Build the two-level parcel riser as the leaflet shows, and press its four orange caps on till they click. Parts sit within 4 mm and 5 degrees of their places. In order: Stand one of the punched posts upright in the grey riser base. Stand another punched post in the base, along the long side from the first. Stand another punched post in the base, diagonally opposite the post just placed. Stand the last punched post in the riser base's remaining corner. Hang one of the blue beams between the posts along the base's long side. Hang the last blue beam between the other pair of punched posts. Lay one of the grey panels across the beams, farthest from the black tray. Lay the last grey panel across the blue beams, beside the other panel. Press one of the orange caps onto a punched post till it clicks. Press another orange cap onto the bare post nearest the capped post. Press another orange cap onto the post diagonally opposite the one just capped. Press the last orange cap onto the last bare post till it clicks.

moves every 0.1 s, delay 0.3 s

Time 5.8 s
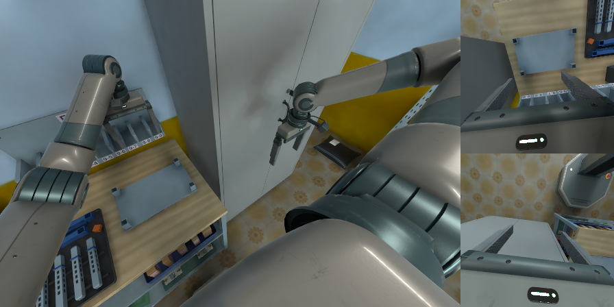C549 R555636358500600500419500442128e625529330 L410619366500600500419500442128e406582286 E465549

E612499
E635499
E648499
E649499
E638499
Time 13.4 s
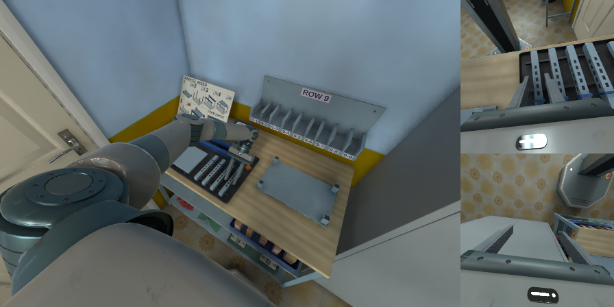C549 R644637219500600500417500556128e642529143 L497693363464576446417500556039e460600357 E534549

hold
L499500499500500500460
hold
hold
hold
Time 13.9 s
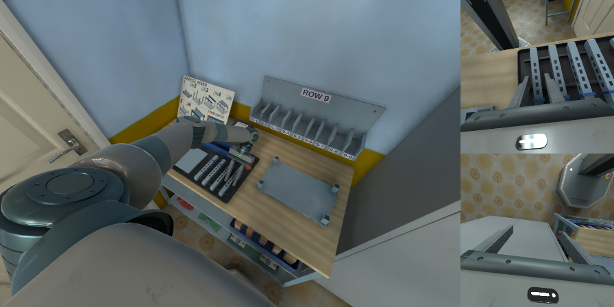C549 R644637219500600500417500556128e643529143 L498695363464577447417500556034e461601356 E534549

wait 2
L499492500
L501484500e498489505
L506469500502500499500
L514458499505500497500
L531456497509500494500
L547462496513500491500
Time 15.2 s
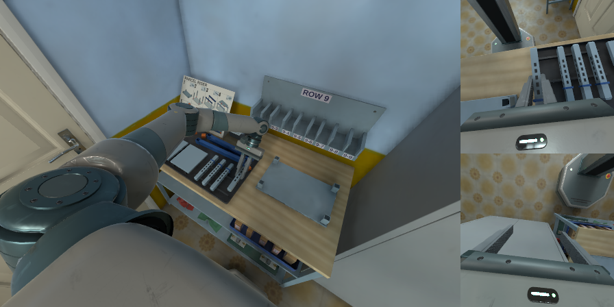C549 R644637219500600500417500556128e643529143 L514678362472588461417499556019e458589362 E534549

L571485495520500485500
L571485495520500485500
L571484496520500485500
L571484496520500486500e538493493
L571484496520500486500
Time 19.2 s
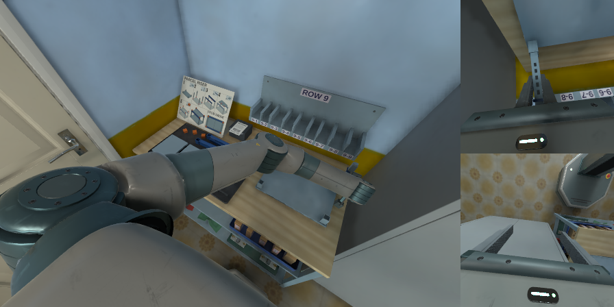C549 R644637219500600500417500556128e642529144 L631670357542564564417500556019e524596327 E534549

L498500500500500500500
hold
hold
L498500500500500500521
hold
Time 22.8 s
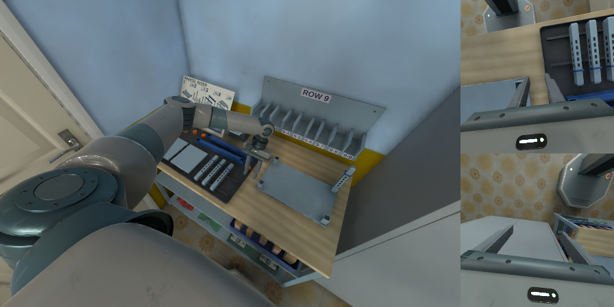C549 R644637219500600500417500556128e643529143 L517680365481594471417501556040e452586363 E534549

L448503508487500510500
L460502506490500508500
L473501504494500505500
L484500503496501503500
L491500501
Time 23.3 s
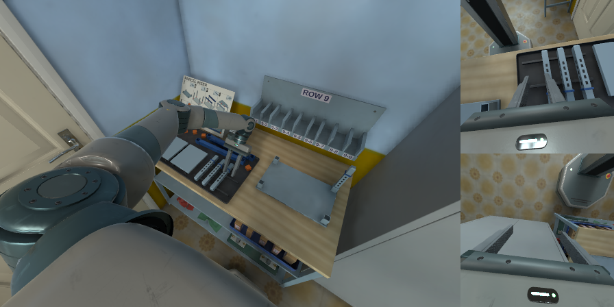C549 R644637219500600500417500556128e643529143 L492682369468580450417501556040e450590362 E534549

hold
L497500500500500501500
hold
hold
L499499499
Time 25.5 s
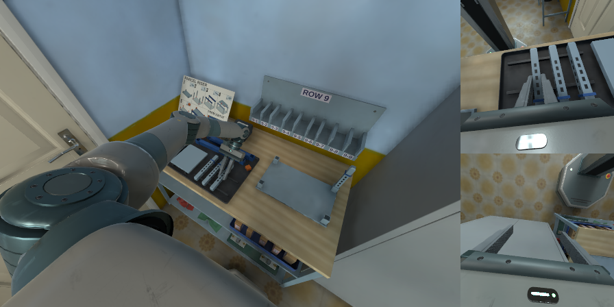C549 R644636219500600500417500556128e643529143 L486695371465577447417500556019e456597359 E534549

hold
L499493499
L500485500
L504469502503500498500
L511458504506500496500
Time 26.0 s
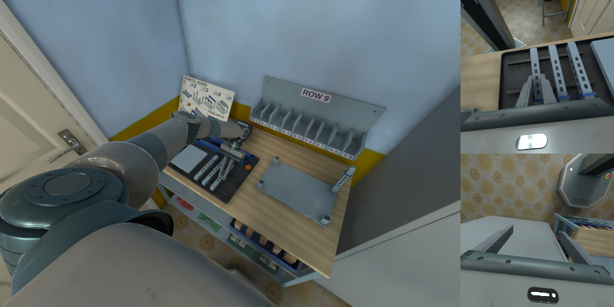C549 R644636219500600500417500556128e643529143 L487695371464577447417500556019e456597359 E534549

L522455508511500492500
L531461510514500489500e481469511
L537472513517500488500
L540479514518500487500
L541484515519500486500
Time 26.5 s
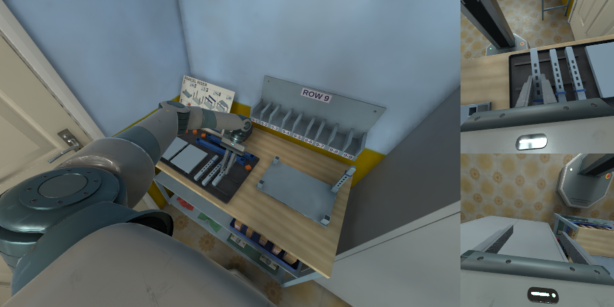C549 R644636219500600500417500556128e643529143 L493681373470584456417500556019e447587363 E534549

L541486515519500486500
L541486515519500486500
L541486515519500486500
L541486515520500486500
L541485515520500486500e500493502
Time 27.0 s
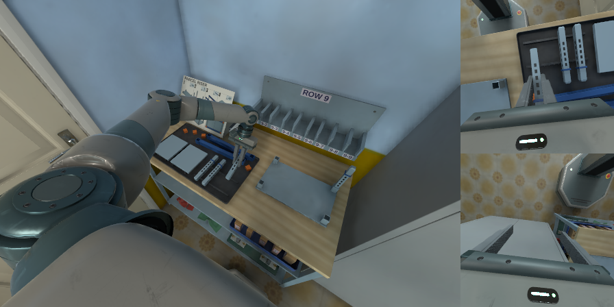C549 R644637219500600500417500556128e643529143 L510674379487597481417500556019e443580364 E534549

L541484515520500486500e502494502
L541483515519500486500e505495502
L541483515519500486500
L541483515519500486500
L541483515520500486500
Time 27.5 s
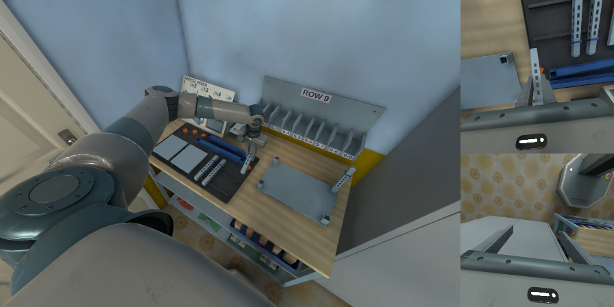C549 R644637219500600500417500556128e643529143 L527668386506599509417499556019e442577365 E534549

L541483515520500486500
L540482514520500486500
L540481514520500486500
L540480514520500486500
L540481514519500486500e517514496
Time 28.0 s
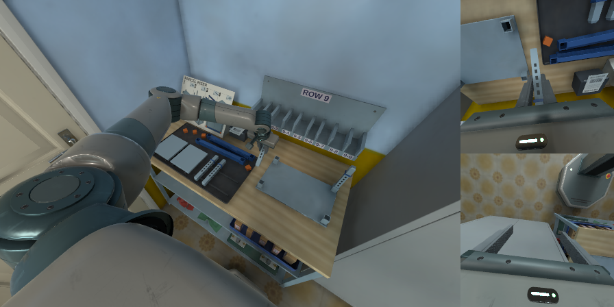C549 R644637219500600500417500556128e643529143 L544662393524590536417500556019e446580365 E534549

L536485513518500487500
L532491512516500489500
L524502508513500491500
L517512506510500494500
L509515503506500496500
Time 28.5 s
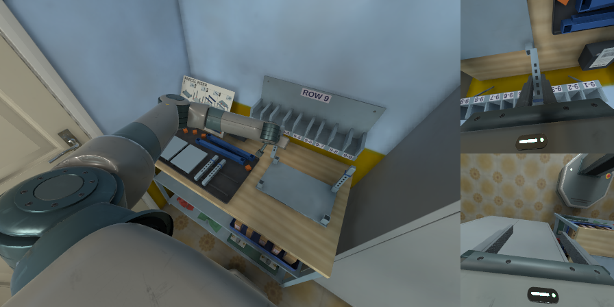C549 R644637219500600500417500556128e642529143 L561655399539572558417500556019e452586363 E534549

L503513502
L500508500
hold
hold
L498500499
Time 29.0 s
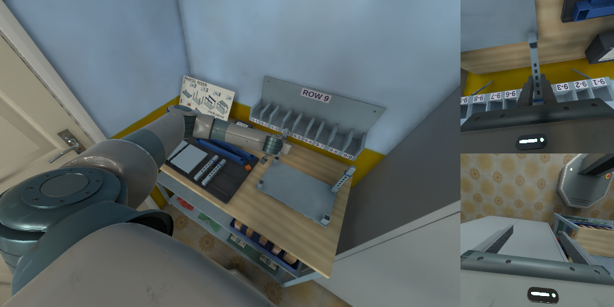C549 R644637219500600500417500556128e642529143 L565660401542564564417500556019e455593360 E534549

hold
hold
hold
L498503499
L497509499
L498515499e503507497
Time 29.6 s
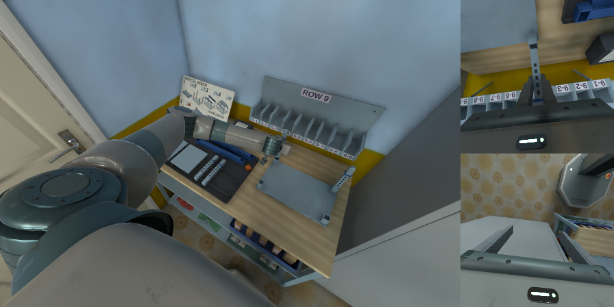C549 R644637219500600500417500556128e642529143 L565661400543564564417500556019e455593360 E534549

L498519499e504509496
L498522500e505511495
L498524499e505513494
L499521499e505512494
L499516499e505509495
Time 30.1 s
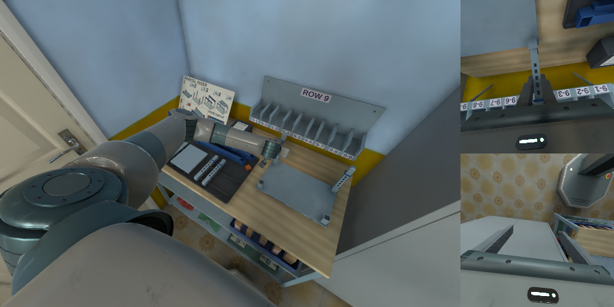C549 R644637219500600500417500556128e642529144 L565667400543564564417500556019e455596359 E534549

L499509499
hold
hold
hold
L498501500499500500521
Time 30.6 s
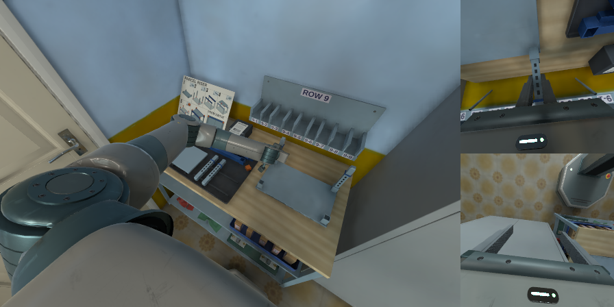C549 R644637219500600500417500556128e643529144 L565674400543564564417500556019e457600357 E534549

hold
hold
hold
L498498499
L496494495
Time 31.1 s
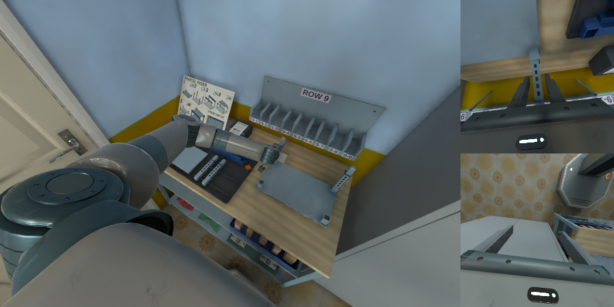C549 R644637219500600500417500556128e642529144 L565674400543564564417500556040e457600357 E534549

L492489490
L487481482
L481475476
L475478475497500502500e479486507
L469487480492500505500
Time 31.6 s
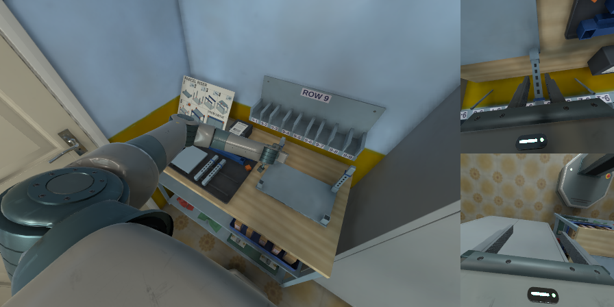C549 R644637219500600500417500556128e642529143 L563671398543564564417500556040e454599358 E534549

L464498486487500509500
L460506491483500511500
L457511493481500513500
L455512494480500513500
L454512493479500514500e485475507
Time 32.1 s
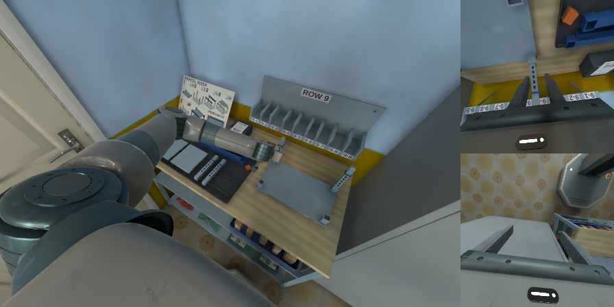C549 R644636219500600500417500556128e643529144 L551667390537574555417500556040e445592361 E534549

L453512493479500514500e487477506
L454511493479500514500e490480505
L454511493480500514500e492483504
L454510493480500514500e495487503
L453510492479500514500
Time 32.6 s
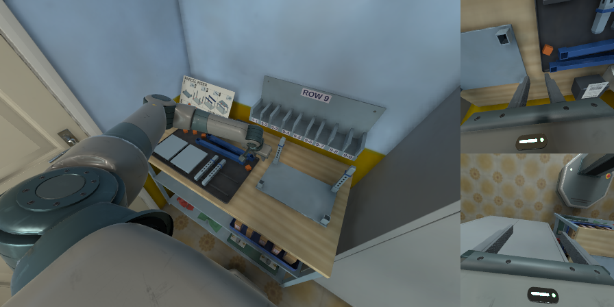C549 R644637219500600500417500556128e643529144 L533672387521593531417500556040e438583363 E534549

L454508492479500514500
L454508492479500514500
L455508492480500513500
L455507492480500513500
L454507491480500513500
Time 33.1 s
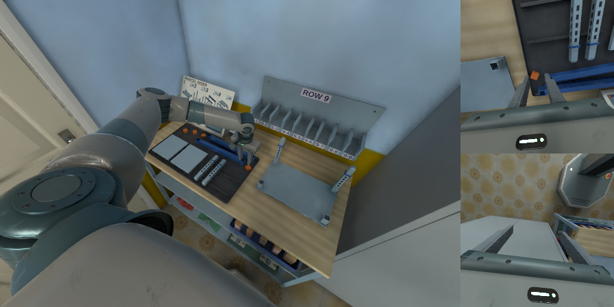C549 R644637219500600500417500556128e643529143 L514677384502600503417500556040e435579364 E534549

L454507492479500514500
L454507492479500514500
L455506493480500514500
L456505493481500514500
L458504493482500513500
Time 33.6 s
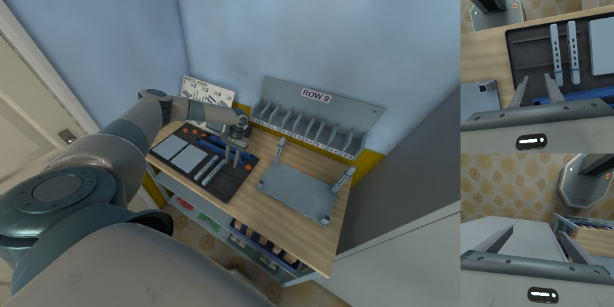C549 R644637219500600500417500556128e643529143 L495680381483595473417501556040e437581364 E534549

L463503494484500511500
L469502495487500509500
L478501496491500507500
L485501497494501505500
L492500498
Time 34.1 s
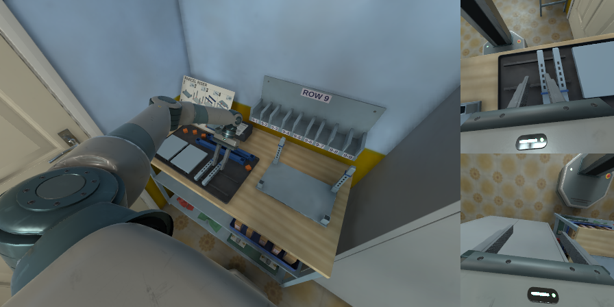C549 R644637219500600500417500556128e643529143 L479682379468581451417501555040e444587363 E534549

L496500499
hold
hold
hold
hold
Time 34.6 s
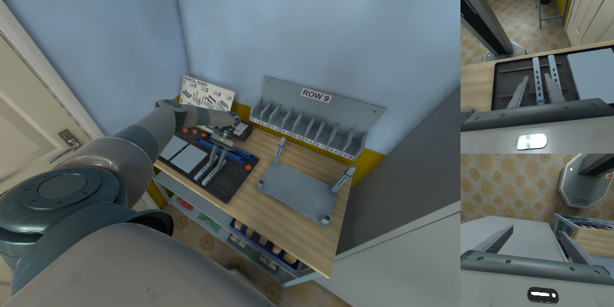C549 R644637219500600500417500556128e643529143 L475683378464577447417500556040e446589362 E534549

hold
L500500499
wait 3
L499506500
L499514499
L499524499e520515495
L499530499e524519493
L499528499500500500500
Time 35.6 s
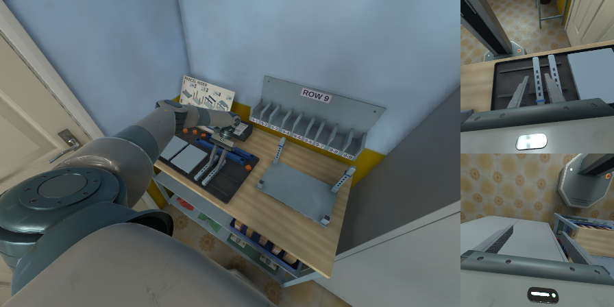C549 R644637219500600500417500556128e643529143 L476684378464577447417500556040e447590362 E534549

L499521499
L499511500
L499505500
L499501500
L499500499500500500460
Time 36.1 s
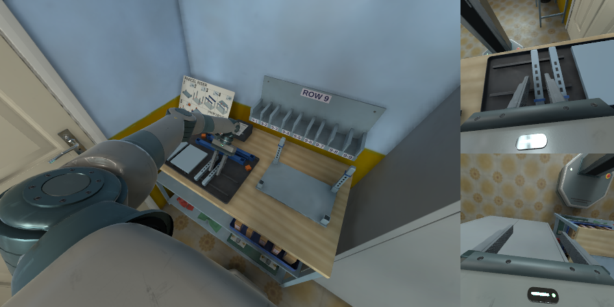C549 R644637219500600500417500556128e643529143 L475694378464576446417500556040e454596359 E534549

hold
hold
hold
hold
hold
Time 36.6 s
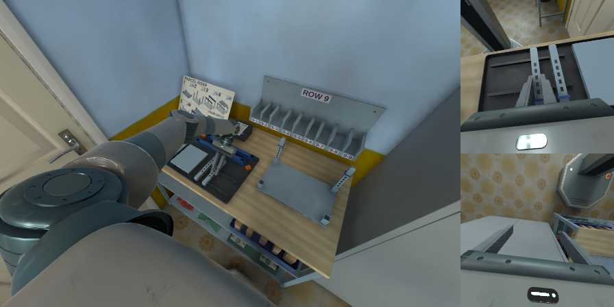C549 R644637219500600500417500556128e643529143 L476695378464576446417500556019e455597359 E534549

L499492499
L500483499
L506468497502500499500
L513458493504500497500
L528457484508500494500e469466512
L542464477512499491500
L554474472515499489500
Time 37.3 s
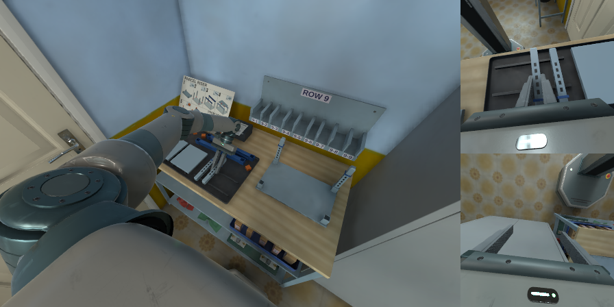C549 R644637219500600500417500556128e643529143 L477688377465578448417500556019e448591361 E534549

L560481469516499488500
L563485468517499487500
L563487468517500487500e506491503
L563487468518500487500
L563487468518500487500
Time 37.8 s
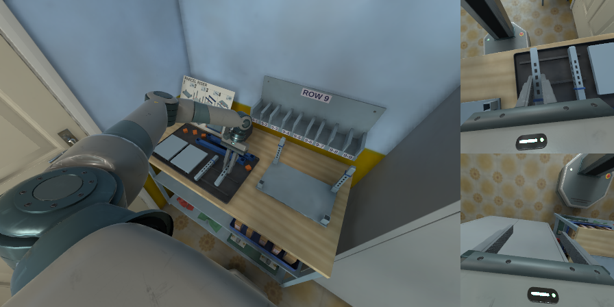C549 R644637219500600500417500556128e643529143 L499677367477591467417499556019e440581364 E534549

L563487468518500487500
L564486469517500486500
L563486469517500487500e537502500
L563485469518500487500e543504498
L563485468518500487500e549505496
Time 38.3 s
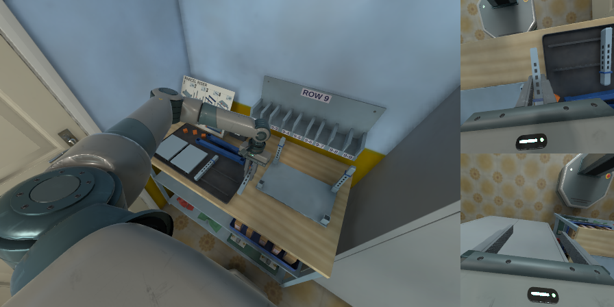C549 R644637219500600500417500556128e643529144 L525672355494600492417499556019e448580365 E534549

L563485468518500487500e553509492
L563484469518500486500e556510489
L563484469518500487500e560511485
L563483469518500487500e562511481
L562483469518500487500e565511476
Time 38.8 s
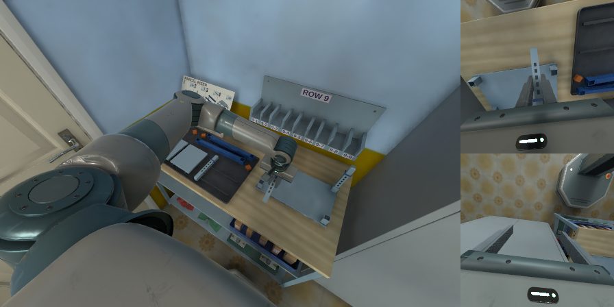C549 R644637219500600500417500556128e642529144 L552666342512598518417499556019e468582363 E534549

L562482468518500487500e565511472
L562482468519500486500e566509468
L562481468519500487500e566509463
L561482468518500487500e564508459
L557484470517500488500e558507458
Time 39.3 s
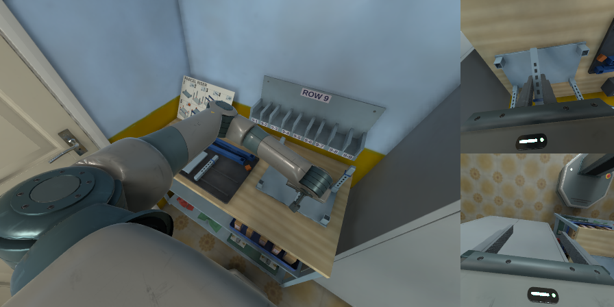C549 R644637219500600500417500556128e642529144 L578660330528586543417500555019e494587354 E534549

L551489473515501489500e550507459
L538501479512501491500e536511465
L525512486508501494500e523514472
L512517492e512514481
L505514497502500498500e505511489
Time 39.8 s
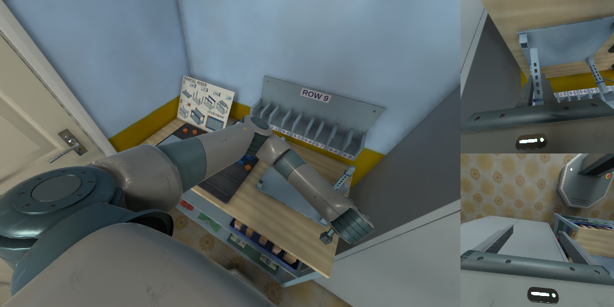C549 R644637219500600500417500556128e642529144 L601655319541568561417500555019e517590338 E534549

L500510499e502506495
Le501504497
hold
hold
hold
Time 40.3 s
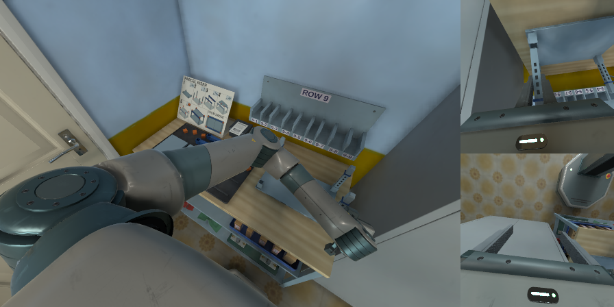C549 R644637219500600500417500556128e642529144 L605661317543564563417501555019e519594333 E534549

L498499500
hold
hold
L498499500
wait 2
L498503500
L498508500
L498514500501500500500
L498519500
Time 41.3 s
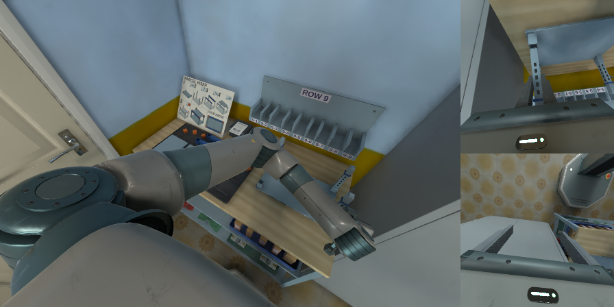C549 R644637219500600500417500556128e642529144 L605661317543564563417500555019e519594333 E534549

L498523500e500511493
L498524501
L498520501
L499515500
L499509500
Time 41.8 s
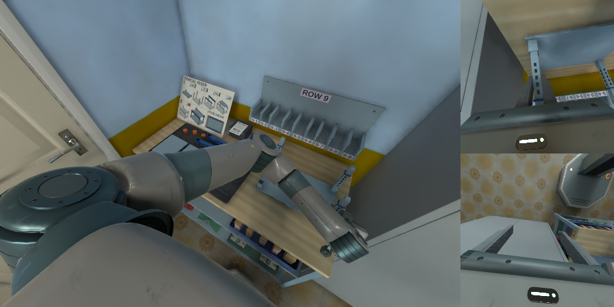C549 R644637219500600500417500556128e642529144 L605669317543564564417500556019e519599331 E534549

hold
hold
hold
hold
L498501501500500500521
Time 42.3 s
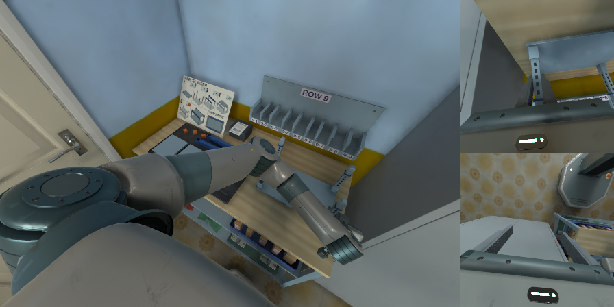C549 R644637219500600500417500556128e642529144 L605673317543564564417500556019e519601330 E534549

hold
hold
L499499499
L497496496
L495492492
L490485486
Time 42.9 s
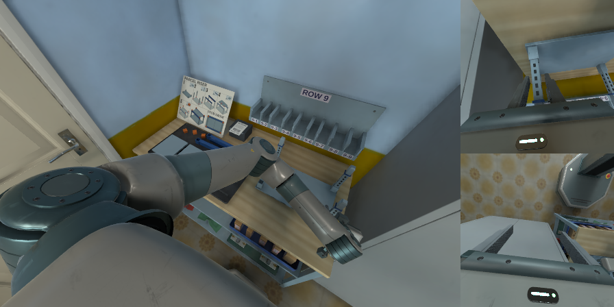C549 R644637219500600500417500556128e642529144 L604674317543564564417500555040e518601330 E534549

L485478480e504493501
L480476479499500501500
L476479484498500502500
L469488497495500504500
L460498512491500506500e471494529
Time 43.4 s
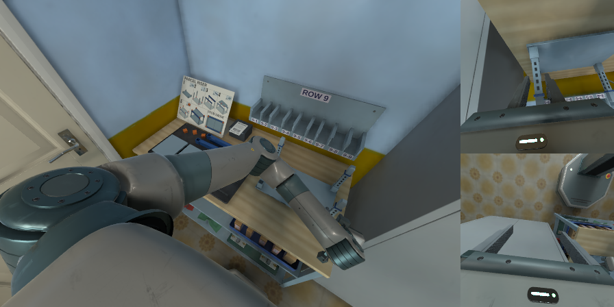C549 R644637219500600500417500556128e642529144 L601668312543564563417500556040e519600330 E534549

L451505525488500508500e458491539
L445509532485500510500e448489544
L442510534484500511500e443487544
L441509534484499511500e439485542
L441509534484500511500e437484538
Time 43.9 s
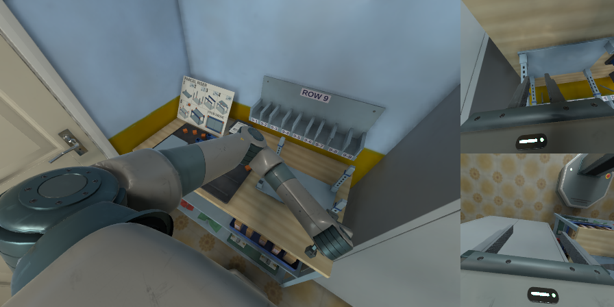C549 R644637219500600500417500556128e642529144 L584667316537575554417500556040e506597342 E534549

L441509534483500511500e436482534
L440509534483500511500e436480530
L440509534483499511500e437480525
L440509534484499511500e439479521
L440508534484500511500
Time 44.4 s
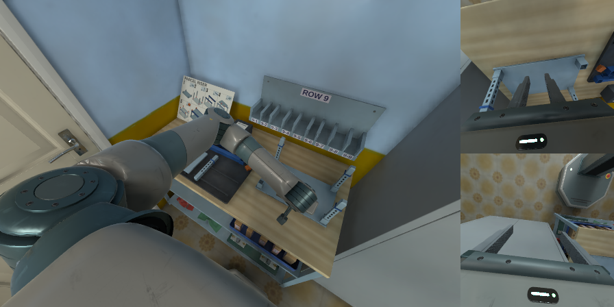C549 R644637219500600500417500556128e642529144 L560671330523591535417500556040e480590358 E534549

L440508534484500511500
L440507534483500511500
L440507534483500511500
L440507534483500511500e459484504
L440507533484500511500
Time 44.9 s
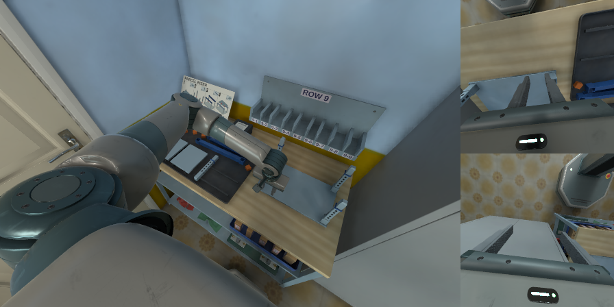C549 R644637219500600500417500556128e643529144 L536675344508599512417500556040e455582364 E534549

L440506534484500511500
L441506533484500511500
L440505534484500511500
L440505533484500511500
L440505534484500511500e494501499
